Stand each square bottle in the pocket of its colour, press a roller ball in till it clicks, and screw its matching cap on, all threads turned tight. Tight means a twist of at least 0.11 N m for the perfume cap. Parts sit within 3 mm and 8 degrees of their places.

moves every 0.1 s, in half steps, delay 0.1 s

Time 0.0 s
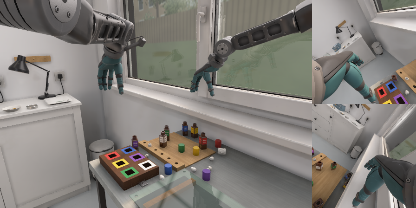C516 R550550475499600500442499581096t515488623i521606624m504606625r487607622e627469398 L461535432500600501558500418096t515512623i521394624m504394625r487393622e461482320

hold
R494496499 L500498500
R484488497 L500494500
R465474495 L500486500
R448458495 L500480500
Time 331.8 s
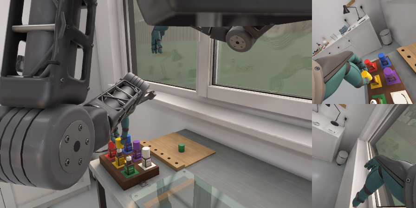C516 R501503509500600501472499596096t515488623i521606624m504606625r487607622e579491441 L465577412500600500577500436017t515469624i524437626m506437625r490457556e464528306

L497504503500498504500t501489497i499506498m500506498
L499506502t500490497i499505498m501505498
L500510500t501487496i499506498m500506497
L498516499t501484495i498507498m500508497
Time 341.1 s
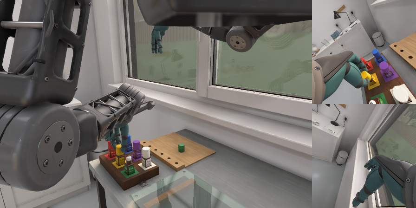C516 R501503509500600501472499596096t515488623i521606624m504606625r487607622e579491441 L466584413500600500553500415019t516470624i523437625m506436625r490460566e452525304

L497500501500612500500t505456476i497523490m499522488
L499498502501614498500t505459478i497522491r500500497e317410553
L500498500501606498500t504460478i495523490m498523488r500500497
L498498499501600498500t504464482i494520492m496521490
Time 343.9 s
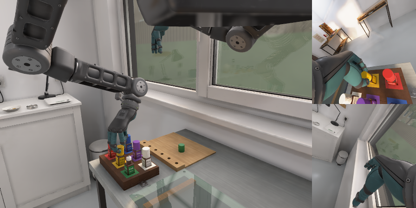C516 R501503509500600501472499596096t515488623i521606624m504606625r487607622e579491441 L465585413500600500543500590019t515471625i523437625m506437626r490458558e421499380

Lt501483495i499508498
L500500500t500494498i500503499m500503498
L498500499500498500500t500502500i500499500m500499500
L497500501500472500500t500504500i500496500m500497500
L499500502500440500500t500506500i499494500m500495500e489502484
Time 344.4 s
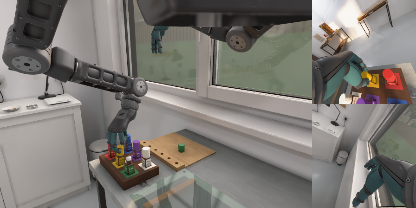C516 R501503509500600501472499596096t515488623i521606624m504606625r487607622e579491441 L465585412500600500543500590020t515471624i524437625m506436625r490458558e421499380

L500500500500408500500t500507500i499492500m500492500r500501503
L498500499500390500500t500504500i500495500m500495500r500501505
L497500497500380500500t500501500r500501506
L499500497500376500500r500501505
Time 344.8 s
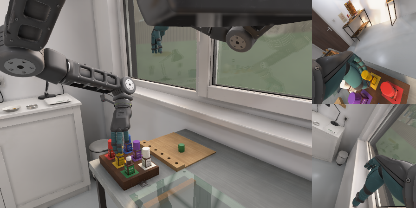C516 R501503509500600501472499596096t515488623i521606624m504606625r487607622e579491441 L465585413500600500476500597034t515478624i523429625m506429626r490459562e415501370

L499500497500376500500e456490417
L498500499500376500500
L498500499502376501500
L501500498503378499500
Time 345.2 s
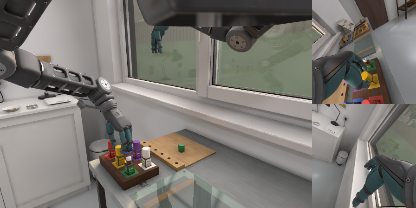C516 R500503509500600501472499596096t515488623i521606624m504606625r487607622e579491441 L465585413500600499410500543034t515478624i524429625m506429626r490460565e407498353

L501500498503386499500
L503500499503398499500
L503500499503408499500
L503500499503418499500r500500501e499496443
